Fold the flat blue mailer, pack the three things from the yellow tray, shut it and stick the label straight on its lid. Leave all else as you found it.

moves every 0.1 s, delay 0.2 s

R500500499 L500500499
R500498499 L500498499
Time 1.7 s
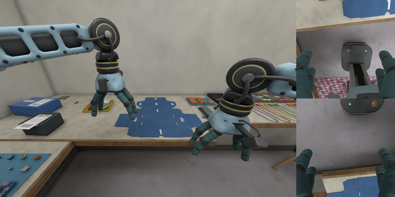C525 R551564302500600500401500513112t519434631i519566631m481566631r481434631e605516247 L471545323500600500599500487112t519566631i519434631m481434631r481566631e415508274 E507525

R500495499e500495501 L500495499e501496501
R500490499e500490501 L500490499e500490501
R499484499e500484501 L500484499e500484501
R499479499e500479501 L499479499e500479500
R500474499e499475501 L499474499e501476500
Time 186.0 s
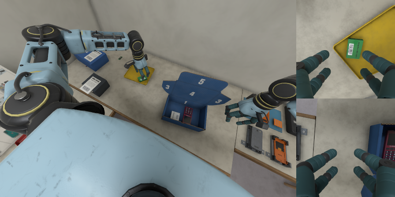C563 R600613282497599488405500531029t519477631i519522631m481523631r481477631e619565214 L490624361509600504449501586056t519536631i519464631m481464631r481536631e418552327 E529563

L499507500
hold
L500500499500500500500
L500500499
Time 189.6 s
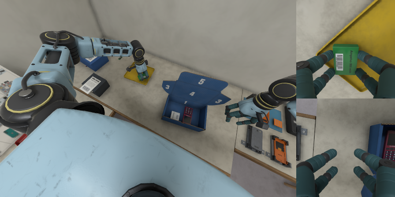C563 R600613282497599488405500531029t519477631i519522631m481523631r481477631e619565214 L490639368509599504458500591037t519526631i519473631m481473631r481526631e423557329 E529563

L524463484500479500500
L510472472500476500500
L486483461500477500500
L468492452500480500500
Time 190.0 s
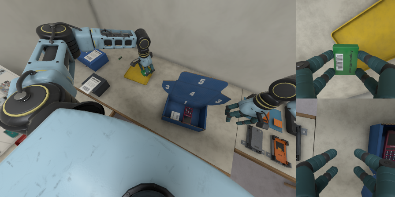C563 R600613282497599488405500531029t519477631i519522631m481523631r481477631e619565214 L498624365508599506442500581037t519526631i519473631m481473631r481526631e425552330 E529563

L463498445500482500500
L470500439499483500500e465497479
L486501435499482500500e480498487
L503500433499482500500
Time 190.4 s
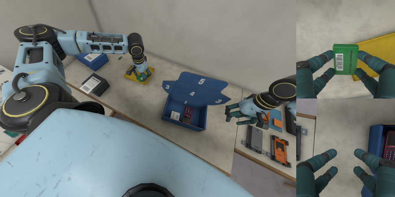C563 R600613282497599488405500531029t519477631i519522631m481523631r481477631e620565214 L489620349507599509424499565037t519526631i519473631m481473631r481526631e415551325 E529563

L517500433499482500500
L527500435499483500500
L538500443499485500500
L548500452499488500500e564509529
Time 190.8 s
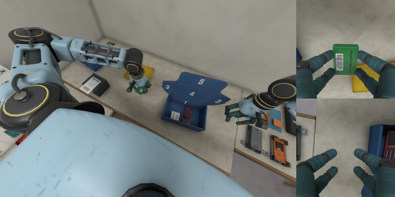C563 R600613282497599488405500531029t519477631i519522631m481523631r481477631e619566214 L490621327505599510412499547037t519526631i519473631m481473631r481526631e411551323 E529563

L558499466499492500500e574507526
L564499478e578506518
L568498488499498499500e574505510
L569498492
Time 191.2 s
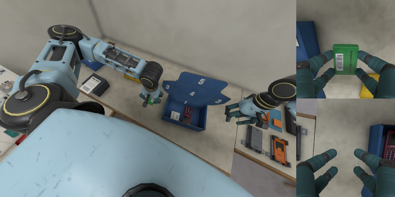C563 R600613282497599488405501531029t519477631i519522631m481523631r481477631e619565214 L507620312503599511406499535037t519526631i519473631m481473631r481526631e431554332 E529563

L569498495
L568500496
L560510497
L548521498
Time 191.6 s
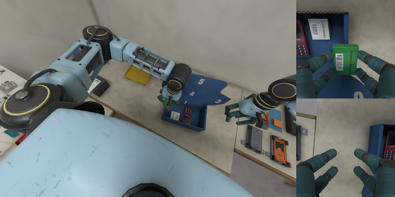C563 R600613282497599488405501531029t519477631i519522631m481523631r481477631e619565214 L530620310502599510406499533037t519526631i519473631m481473631r481526631e456556334 E529563

L530533499
L514539500
L504539500
L499534501e504514495
